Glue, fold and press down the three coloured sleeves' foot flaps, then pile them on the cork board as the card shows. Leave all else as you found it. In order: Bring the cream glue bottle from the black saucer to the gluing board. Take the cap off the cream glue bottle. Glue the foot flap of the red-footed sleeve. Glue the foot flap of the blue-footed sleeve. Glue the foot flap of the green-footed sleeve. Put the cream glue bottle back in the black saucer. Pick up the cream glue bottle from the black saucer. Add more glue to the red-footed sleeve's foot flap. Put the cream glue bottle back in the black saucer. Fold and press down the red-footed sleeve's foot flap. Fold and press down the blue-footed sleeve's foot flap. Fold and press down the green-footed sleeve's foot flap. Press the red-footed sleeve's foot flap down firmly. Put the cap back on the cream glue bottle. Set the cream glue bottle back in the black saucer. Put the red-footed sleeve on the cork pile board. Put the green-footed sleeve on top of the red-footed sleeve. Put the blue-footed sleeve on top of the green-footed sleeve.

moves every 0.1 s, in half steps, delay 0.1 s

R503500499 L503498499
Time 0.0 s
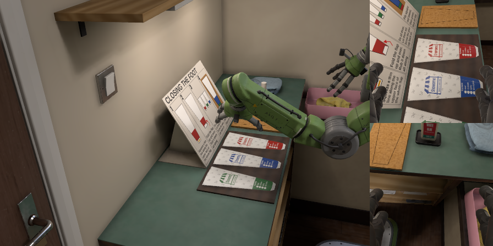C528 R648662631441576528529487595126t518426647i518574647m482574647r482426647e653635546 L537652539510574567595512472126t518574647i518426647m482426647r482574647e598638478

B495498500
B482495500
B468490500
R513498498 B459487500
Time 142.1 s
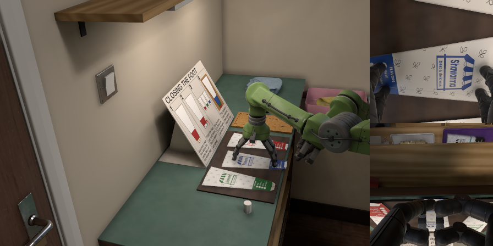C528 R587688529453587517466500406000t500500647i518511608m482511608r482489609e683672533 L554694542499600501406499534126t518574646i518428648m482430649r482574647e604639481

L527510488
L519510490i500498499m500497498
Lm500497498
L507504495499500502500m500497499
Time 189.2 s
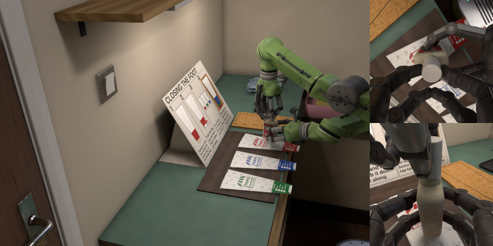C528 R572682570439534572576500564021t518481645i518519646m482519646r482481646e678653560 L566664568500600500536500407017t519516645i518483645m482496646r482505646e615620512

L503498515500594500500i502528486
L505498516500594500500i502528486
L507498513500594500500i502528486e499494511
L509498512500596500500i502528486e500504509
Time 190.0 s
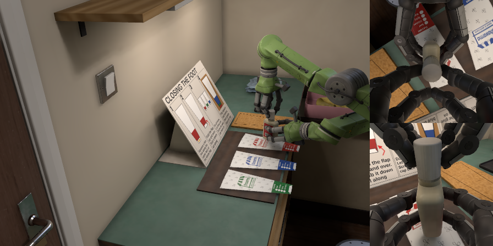C528 R572682570439534572576500564021t518481645i518518646m482519646r482481646e678654560 L569664575500600500408500461017t519516645i518484645m482496646r482505646e615617515

L518498501500594500500i502528486e509500496
L517498498500594500500i502528486e509502496
L517500493500596500500i502528486e510506494
L515498493500596500500i502528486e509500491
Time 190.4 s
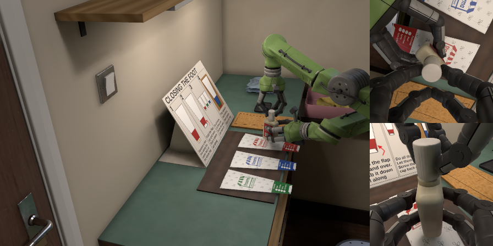C528 R572682570439534572576500564021t518480645i518518646m482519646r482481646e678653559 L573664575500600500405500533017t519516645i518484645m482496646r482505646e618618514

L515498490500594500500i502528486e510502490
L514498487500594500500i502528486e508502489
Re500500500 L511500483500594500500i502528486e508502489
Re500502500 L509498484500594500500i502528486e507500488
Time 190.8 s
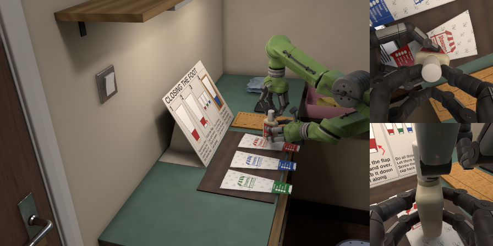C528 R572682570439534572576500564021t518480645i518518646m482519646r482481646e678653559 L575665573500600500443500582017t519516645i518484645m482496646r482505646e620618512

Re500504500 L507498483499588502500i502528486e506500489
L503496486499576502500i502528486e502502492
L500498487500564500500i502528486e500502496
L500498488500556500500t499480491i502528486e498500495
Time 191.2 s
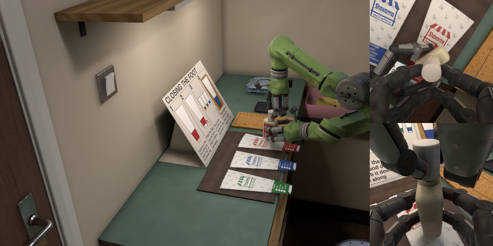C528 R572682570439534572576500564021t518480645i518518646m482519646r482481646e678654559 L576665570500600501502499600017t519516645i518483645m482496646r482505646e621619509

L499498490500552500500i503528486e499502497
L499496490499550502500i503528486e499500497
L499496493499538502500t500490496i501515494m500516492r500484492e499496497
L500496496500518500500t501500500i500501500m500501500r500499500
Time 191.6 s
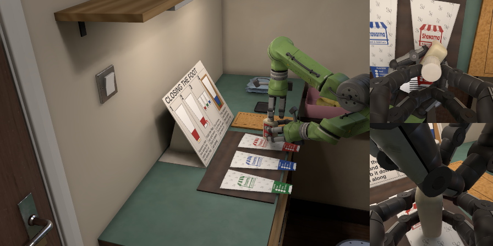C528 R572682570440534572577500564021t518480645i518518646m482519646r482481646e678653559 L576665568500600501539500592016t518516645i518483645m482496646r482505646e622619508

Lt500501500i500499500m500499500r500501500
Lt500501500i500499500m500499500r500501500
Lt500501499i500499499m500499499r500501499
Lt500502499i500498499m500498499r500502499
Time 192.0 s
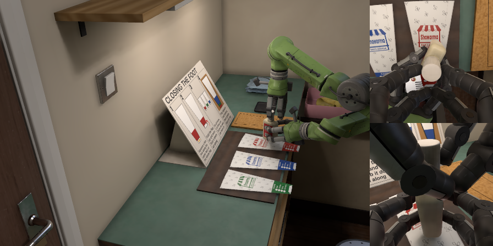C528 R572682570440534572576500564021t518480645i518518646m482519646r482481646e678653559 L575664568500600501543499590022t519519646i518481646m482493646r482508646e621619508

Lt500510500i500491500m500488500r500512500
Li500490501m500482501r500517501
Lt500506501i500493501
Lt499500501i500499501
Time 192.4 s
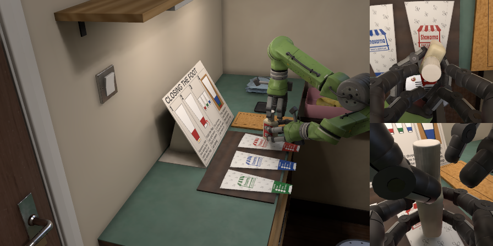C528 R572682570439534572576500564021t518480645i518518646m482519646r482481646e678653560 L575664568500600501543499590040t519528646i518472646m482478647r482522647e621619508

L503488499t499504501i500496501m500491500r500508500
Rt501521491i500470486 L503466499t500503500i500498500e496488507
L501448498r500505500e493482508
Re498500499 L501442498e493474508
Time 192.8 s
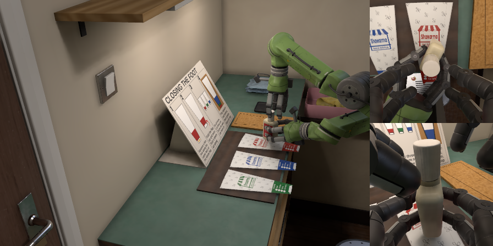C528 R572682570439534572576500564021t519481645i518518646m482519646r482481646e678653560 L575658568500600501543499590045t519531646i518470647m482470647r482529647e621616509

Re498502499 L501456498e494478506
L504480497e497490505
hold
hold
